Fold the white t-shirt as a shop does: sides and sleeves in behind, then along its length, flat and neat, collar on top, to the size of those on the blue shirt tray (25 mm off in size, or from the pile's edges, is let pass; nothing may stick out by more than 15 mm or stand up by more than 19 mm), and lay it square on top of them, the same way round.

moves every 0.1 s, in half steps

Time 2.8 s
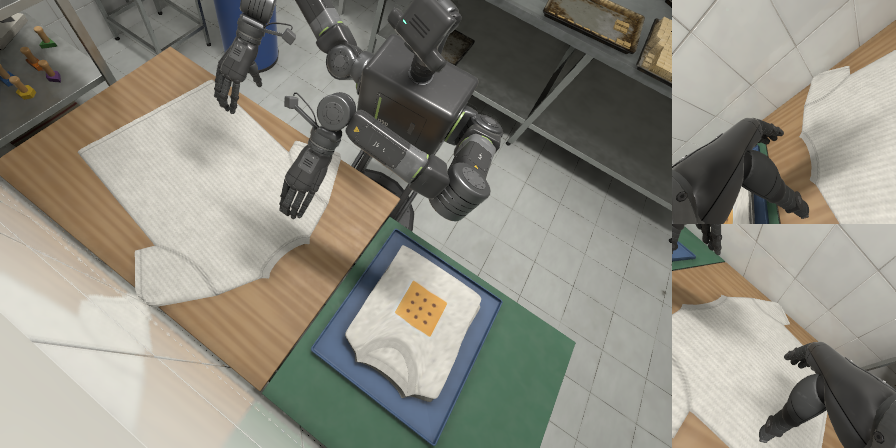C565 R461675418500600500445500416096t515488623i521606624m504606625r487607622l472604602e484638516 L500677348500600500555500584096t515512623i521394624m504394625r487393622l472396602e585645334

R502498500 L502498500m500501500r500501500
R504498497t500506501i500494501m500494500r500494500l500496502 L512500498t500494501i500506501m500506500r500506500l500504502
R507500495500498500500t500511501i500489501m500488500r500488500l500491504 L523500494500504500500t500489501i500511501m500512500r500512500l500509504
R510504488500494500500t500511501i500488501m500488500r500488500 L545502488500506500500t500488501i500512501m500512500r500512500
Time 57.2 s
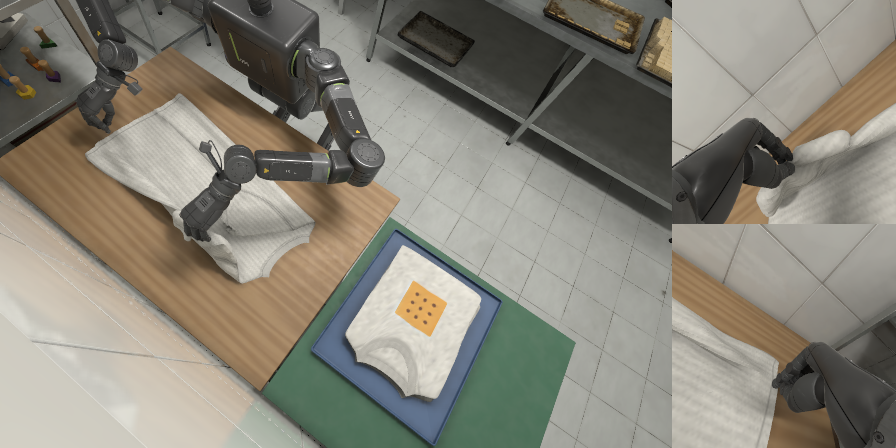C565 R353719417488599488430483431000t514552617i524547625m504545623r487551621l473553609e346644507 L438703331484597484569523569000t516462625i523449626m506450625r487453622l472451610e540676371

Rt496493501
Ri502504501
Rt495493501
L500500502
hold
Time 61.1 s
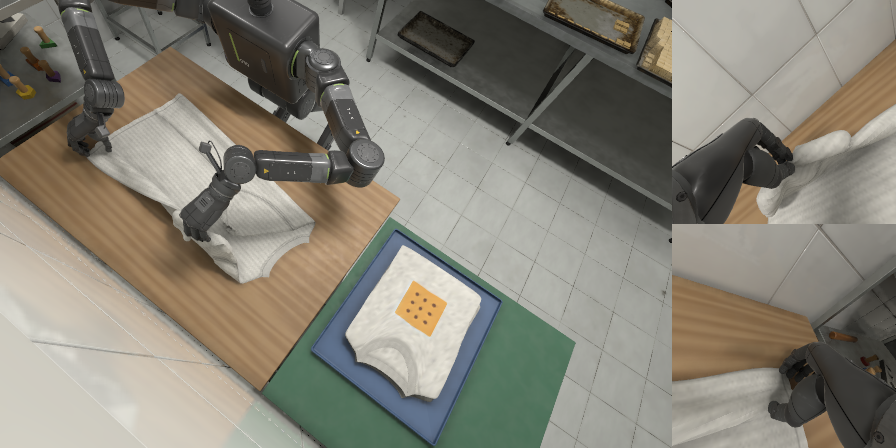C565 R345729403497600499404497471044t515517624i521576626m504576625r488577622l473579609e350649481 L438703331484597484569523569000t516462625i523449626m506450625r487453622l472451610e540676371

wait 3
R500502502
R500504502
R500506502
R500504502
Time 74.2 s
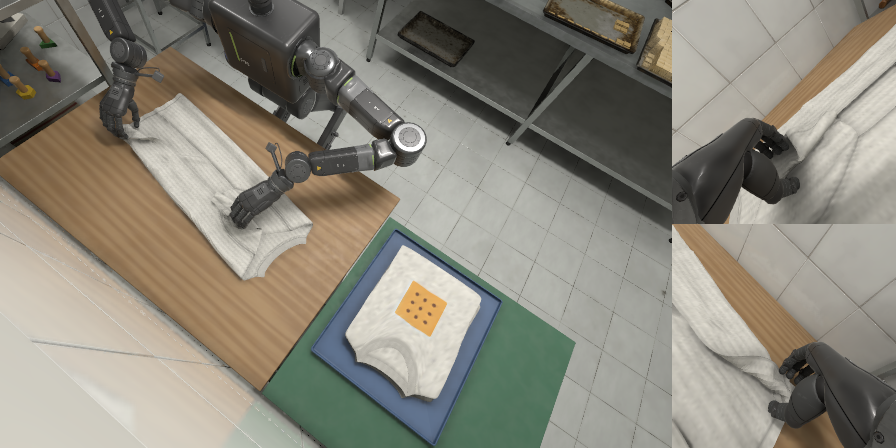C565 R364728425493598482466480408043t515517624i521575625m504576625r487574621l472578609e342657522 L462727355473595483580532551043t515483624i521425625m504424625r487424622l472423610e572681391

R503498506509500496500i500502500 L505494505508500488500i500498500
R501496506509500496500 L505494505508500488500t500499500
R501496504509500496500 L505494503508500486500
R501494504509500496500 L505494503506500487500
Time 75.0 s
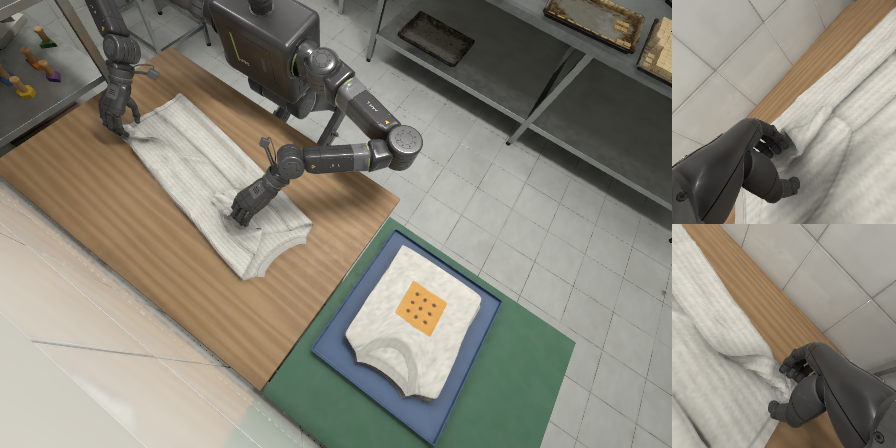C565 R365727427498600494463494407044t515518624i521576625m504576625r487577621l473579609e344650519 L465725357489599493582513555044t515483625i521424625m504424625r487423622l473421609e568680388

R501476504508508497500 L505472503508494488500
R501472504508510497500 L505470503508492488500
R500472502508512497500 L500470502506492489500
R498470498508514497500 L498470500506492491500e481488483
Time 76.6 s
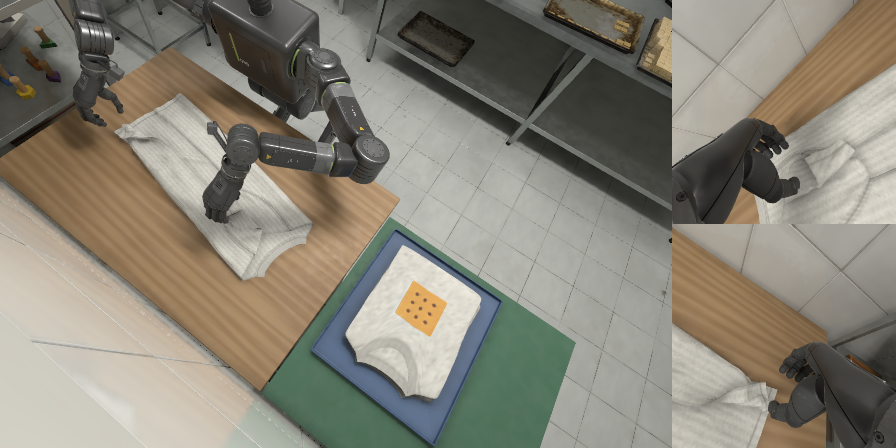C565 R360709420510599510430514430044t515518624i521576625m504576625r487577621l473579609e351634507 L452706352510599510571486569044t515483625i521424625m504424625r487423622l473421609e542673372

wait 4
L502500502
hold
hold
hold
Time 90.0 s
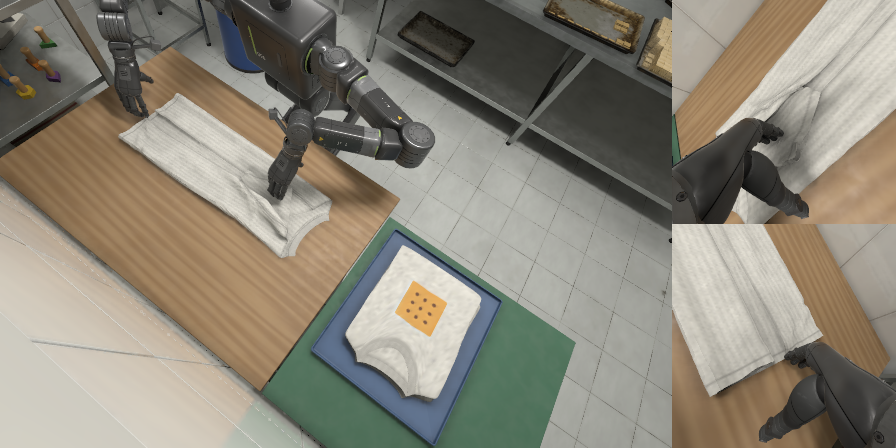C565 R372726456503595531492531405096t515488623i521606624m504606625r487607622l472605602e360652540 L490725387522595521568469567096t515512623i521395624m504394626r488393621l472395602e575677388

L500492502500498502500t500489502i500506501m500506500r500506500l500504502
L502482502498498502500t500484502i500511501m500511500r500512500l500508504
L502470502497498505500t500484501i500511500m500511500r500512500l500508504
L502462502495498505500t500489500i500507499m500511500r500512500
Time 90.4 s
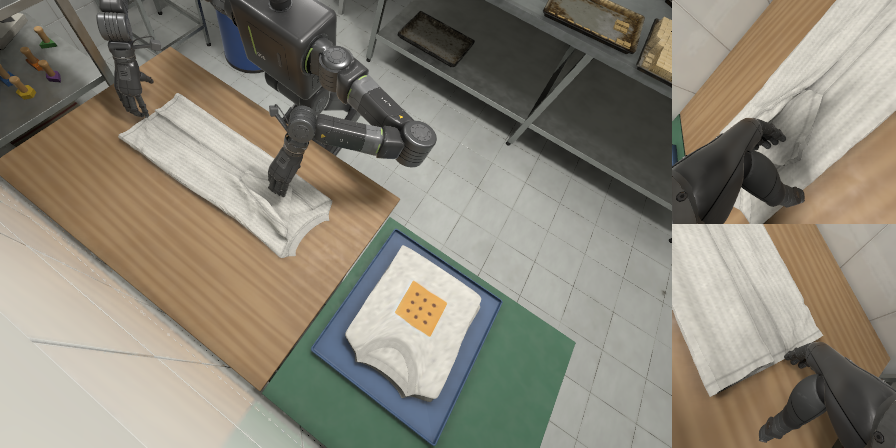C565 R372726456503595531492531405096t515488623i521606624m504606625r487607622l472605602e360652540 L490721387520596520568472568074t515496625i521408626m504405626r488405621l472403606e576676389

L500458502493496505500t500490500i500507499m500511500r500512500l501506503
L501460504493496505500t500494500i500511500m500512500r500511500l501509503
L500468502493496507500t500495500i500502500m500500499r500503500
L502478500493496507500t501485498i500505500m500501499r500502500l500506501
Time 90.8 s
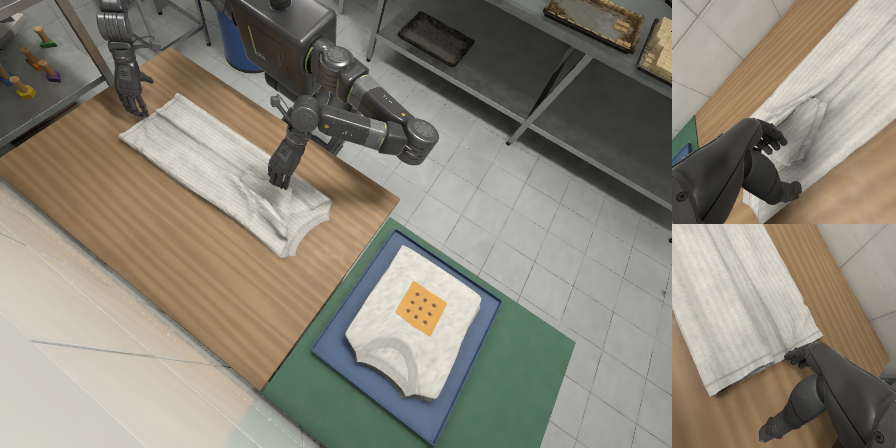C565 R371726456503595531492531405096t515488623i521606624m504606625r487607622l472605602e360652540 L490715387515597516567478571058t515488625i521415626m504414625r488416621l473412609e577675390

L495488493491494508500t500499500m500503500r500502500l500504500
L483494485490492510500t500493499i500508500m500506500
L468500471490492510500t500507500i500501500
L456502459488492510500t500505500
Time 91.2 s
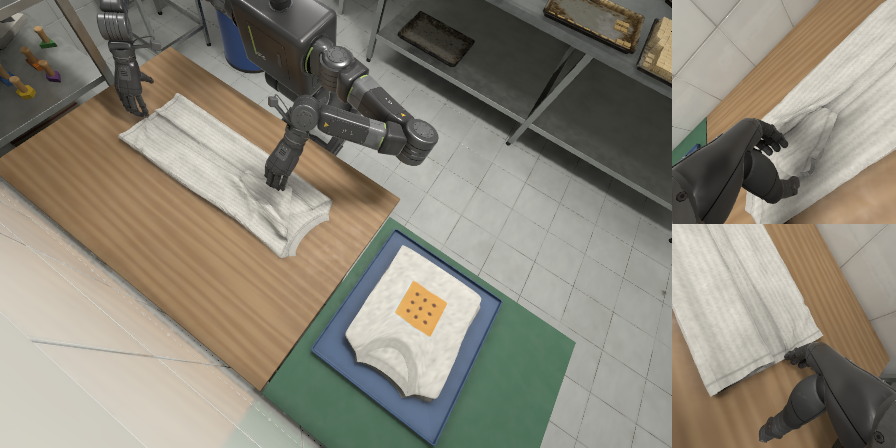C565 R372726456503595531492531405096t515488623i521606624m504606625r487607622l472605602e360652540 L486714382509599510564487575049t515484624i521420625m504419625r488418621l473416609e576675390

L449504450488492510500e460500470
L446504449488492510500
L451504450488492510500
L455506455488492510500
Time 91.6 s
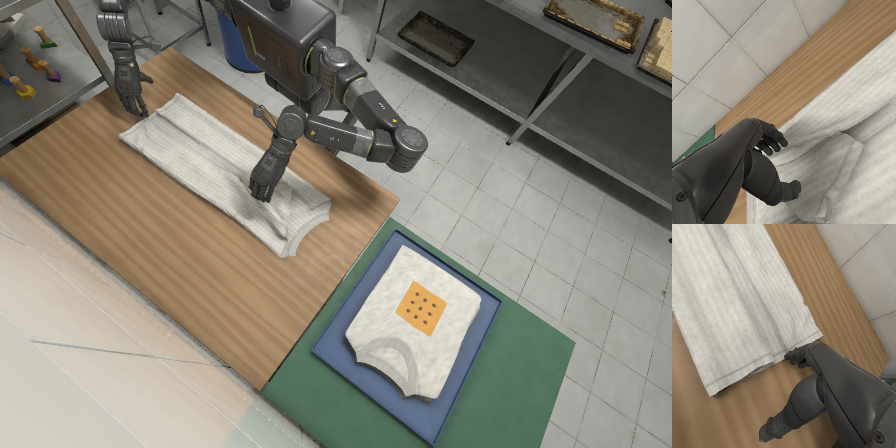C565 R371726456503595531492531405096t515488623i521606624m504606625r487607622l472605602e360652540 L476715373502600503561496579054t515488624i521418625m504419625r488418621l473416609e569676384

L467508465489492508500
L477510476491494506500
L487520484495496505500
L490528488
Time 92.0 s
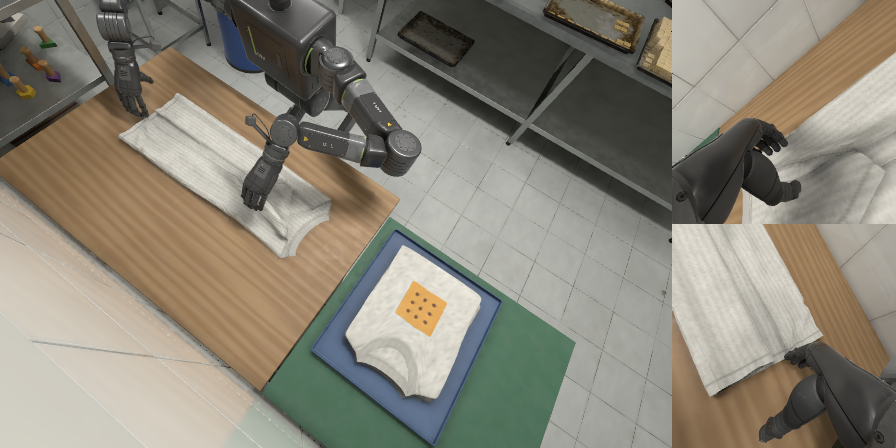C565 R371726456503595531492531405096t515488623i521606624m504606625r487607622l472605602e360652540 L471718367498600498558503581054t515488624i521418625m504419625r488418621l473416609e565678381

L494532491
L497532494
L500526498
L500518500
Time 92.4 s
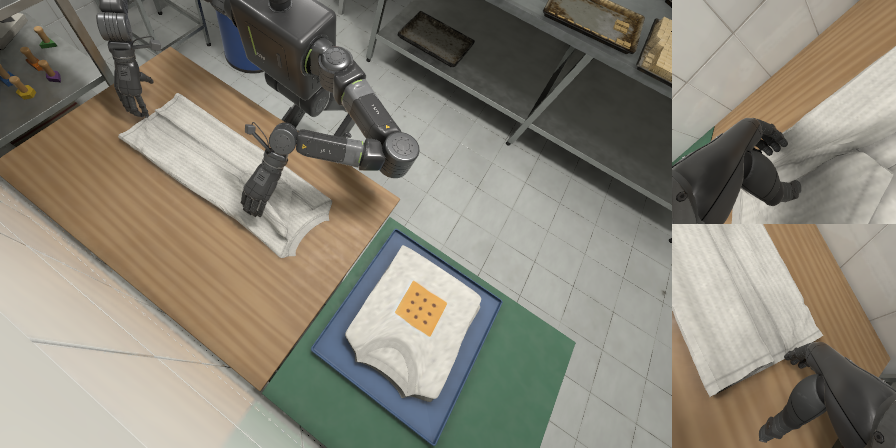C565 R371726456503595531492531405096t515488623i521606624m504606625r487607622l472605602e360652540 L470724366498600498558503581054t515488624i521418625m504419625r488418621l473416609e565680381

L500508502
hold
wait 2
L502500502
L502502502
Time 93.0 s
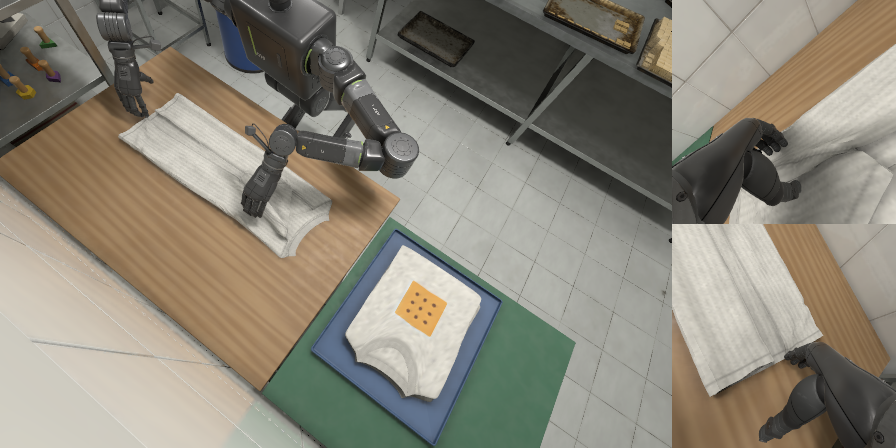C565 R371726456503595531492531405096t515488623i521606624m504606625r487607622l472605602e360652540 L470725366497600498558503581054t515488624i521418625m504419625r488418621l473416609e565680381

L502504502
L500504502
L500506502
L500506502
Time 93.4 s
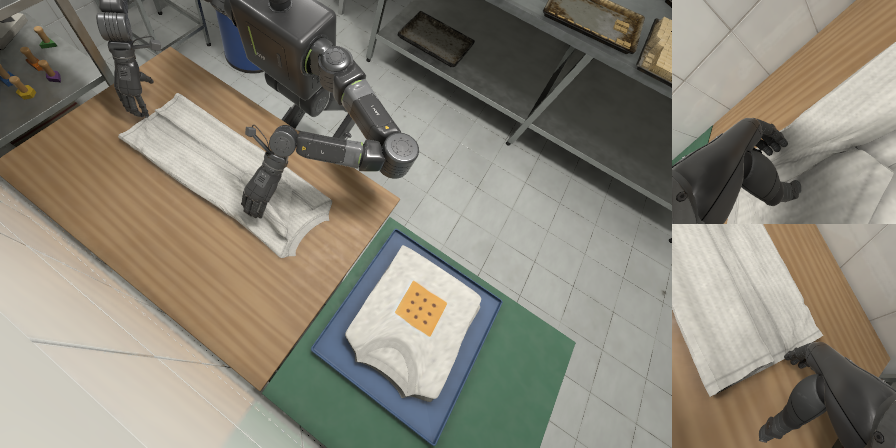C565 R371726456503595531492531405096t515488623i521606624m504606625r487607622l472605602e360652540 L470727366497600498558503581054t515488624i521418625m504419625r488418621l473416609e565680381

L500506502
L500506502
L502506500
L502506500
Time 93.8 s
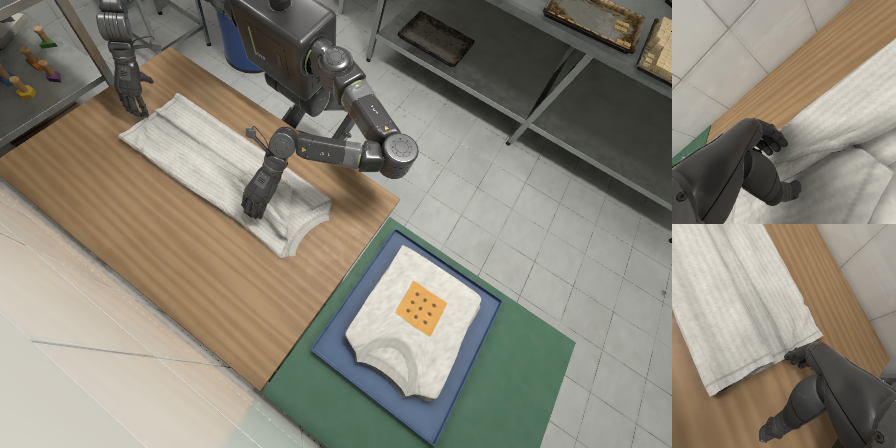C565 R371726456503595531492531405096t515488623i521606624m504606625r487607622l472605602e360652540 L470728366497600498558503581054t515488624i521418625m504419625r488418621l473416609e565681381

L502506500
L500506502
L500506502
L500506502
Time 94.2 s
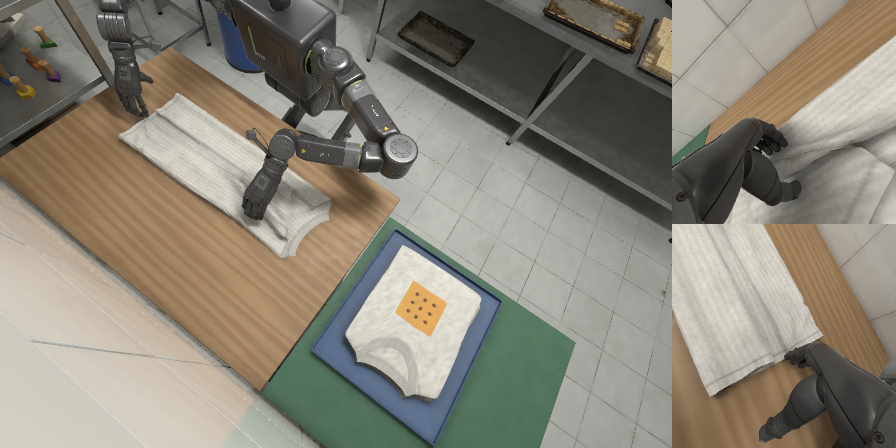C565 R371726456503595531492531405096t515488623i521606624m504606625r487607622l472605602e360652540 L470730366497600498558503581054t515488624i521418625m504419625r488418621l473416609e565681381

L500506502
L500506502
L500498502
hold
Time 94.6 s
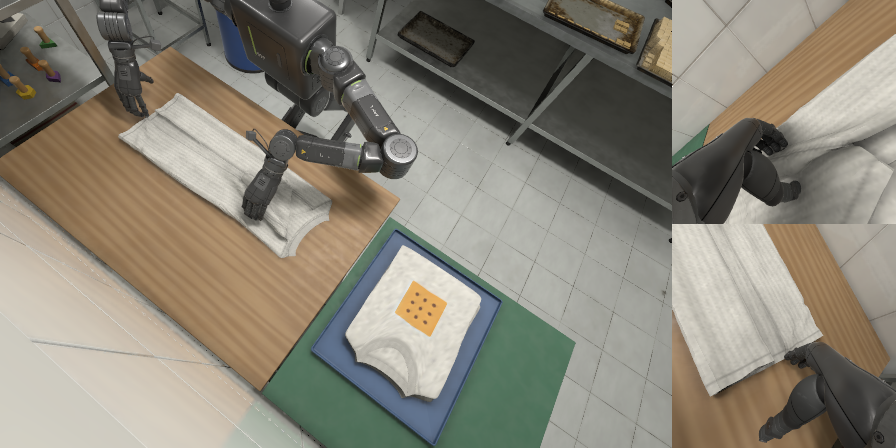C565 R371726456503595531492531405096t515488623i521606624m504606625r487607622l472605602e360652540 L470730366498600498558503581054t515488624i521418625m504419625r488418621l473416609e565682381

L502498500
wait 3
Lt500500501
hold
L500502502
hold
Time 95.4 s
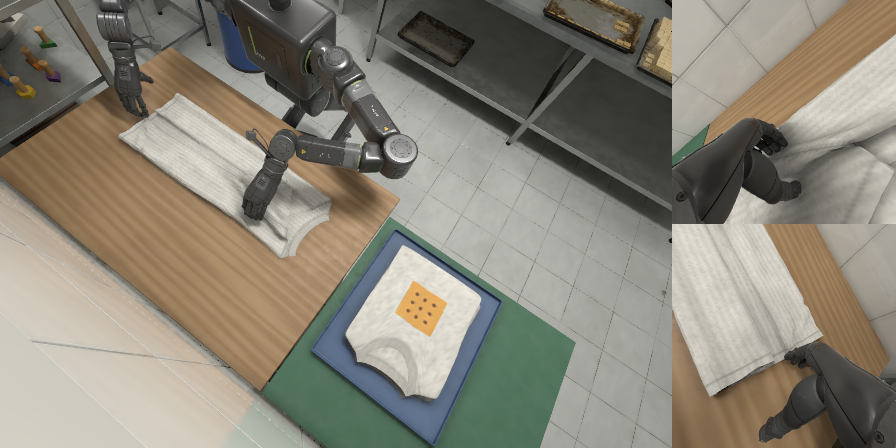C565 R371726456503595531492531405096t515488623i521606624m504606625r487607622l472605602e360652540 L470730366497600498558503581054t515488625i521418625m504419625r488418621l473416609e565682381

hold
Lt501500500
hold
Lt501500499
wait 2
Lt501506500i500495500m500494500r500495500l500495500
L500500498t501513500i500489500m500489500r500489500l500493499
L497502496t501521499i500485500m500484500r500484500l500490497
